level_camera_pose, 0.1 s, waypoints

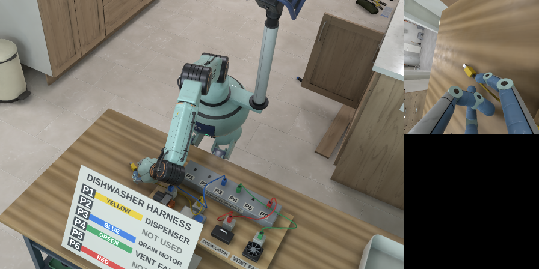R -124 1296 1034, -47 67 57, 43 74 -51, 26, tips 0 29 102, 15 9 147, -15 9 147. Base. Camera 1333, 6 72 69, 100 -9 0
R469824508453567557543574449026t500500500i500500500m500500500 B500500500

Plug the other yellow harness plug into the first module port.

R467826511456567560540574446027t500500499
